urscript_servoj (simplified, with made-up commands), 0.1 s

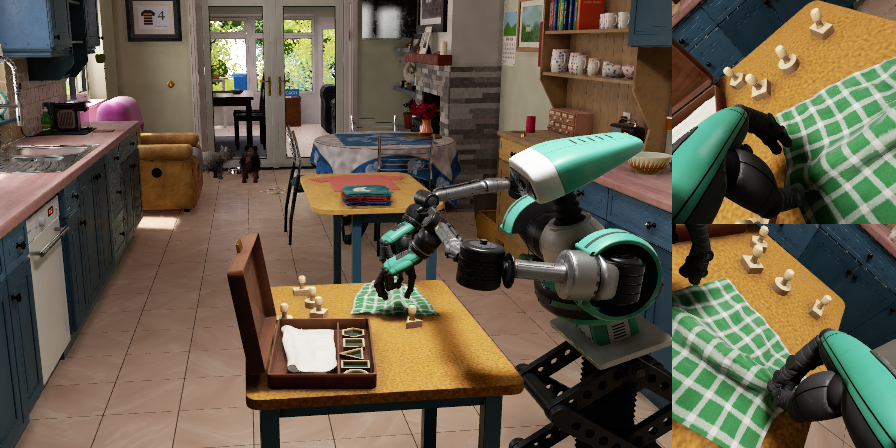R joints 72 115 -55 127 101 -46 11, 446 -388 70, 0 10 -99, 99 13 1, 0, tips 15 41 124, 24 47 125, 6 52 125, -10 43 56, -22 42 51. L joints 113 -2 -90 93 59 -83 91, 481 -200 59, -2 -10 -99, -99 15 0, 43, tips 15 -19 124, 23 -76 125, 6 -76 125, -10 -40 66, -21 -39 60. Torso joints 121. Base. Camera 881 1632 714, -13 -96 -24, -99 13 0
right: servoj([1.2646, 1.9990, -0.9673, 2.2149, 1.7677, -0.7971, 0.1937])
right: rq_move(255)
right: set_thumb([0.015, 0.041, 0.124])
right: set_index([0.024, 0.047, 0.125])
right: set_middle([0.006, 0.052, 0.125])
right: set_ring([-0.010, 0.043, 0.056])
right: set_little([-0.022, 0.042, 0.051])
left: servoj([1.9714, -0.0411, -1.5667, 1.6173, 1.0306, -1.4489, 1.5832])
left: rq_move(142)
left: set_thumb([0.015, -0.019, 0.124])
left: set_index([0.023, -0.076, 0.125])
left: set_middle([0.006, -0.076, 0.125])
left: set_ring([-0.010, -0.040, 0.066])
left: set_little([-0.021, -0.039, 0.060])
set_torso([0.121])
set_base([0.000, 0.000, 0.0000])

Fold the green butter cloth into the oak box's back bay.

right: set_thumb([0.016, 0.053, 0.119])
right: set_index([0.022, 0.042, 0.123])
right: set_middle([0.006, 0.046, 0.122])
right: set_little([-0.021, 0.042, 0.051])
left: servoj([1.9706, -0.0420, -1.5672, 1.6165, 1.0293, -1.4483, 1.5835])
left: rq_move(133)
left: set_thumb([0.015, -0.017, 0.124])
left: set_index([0.023, -0.077, 0.125])
left: set_middle([0.006, -0.078, 0.125])
set_base([0.000, 0.000, 0.0001])
